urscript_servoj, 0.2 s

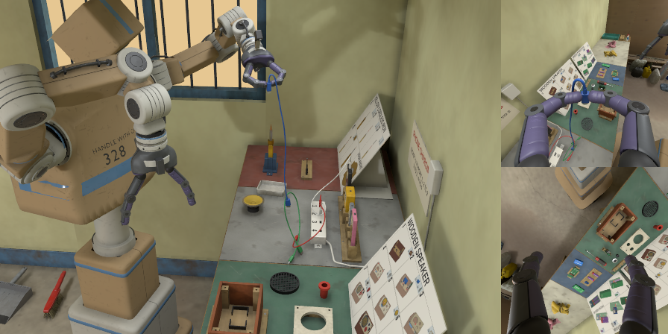R joints 145 31 -116 107 -84 45 107, 342 -259 1251, 0 0 -100, 64 77 0, 126, tips 0 -74 146, 0 74 147. L joints 104 72 -61 123 -53 15 -159, 424 211 1372, 58 -72 -38, -78 -63 0, 7, tips 0 13 130, 0 -11 130. Torso joints 613. Base. Camera 858 -1056 1854, -32 82 -48, 93 36 -1
servoj([2.5246, 0.5448, -2.0168, 1.8614, -1.4620, 0.7773, 1.8720]) # right
rq_move(0) # right
set_thumb([0.000, -0.074, 0.146]) # right
set_index([0.000, 0.074, 0.147]) # right
servoj([1.8150, 1.2486, -1.0599, 2.1448, -0.9317, 0.2641, -2.7734]) # left
rq_move(241) # left
set_thumb([0.000, 0.013, 0.130]) # left
set_index([0.000, -0.011, 0.130]) # left
set_torso([0.613])
set_base([0.000, 0.000, 0.0000])

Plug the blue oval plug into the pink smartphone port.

servoj([1.9094, 1.1004, -1.1045, 2.0896, -1.0347, 0.2622, -2.7384]) # left
rq_move(255) # left
set_thumb([0.000, 0.007, 0.127]) # left
set_index([0.000, 0.000, 0.123]) # left
set_base([0.000, 0.000, -0.0003])
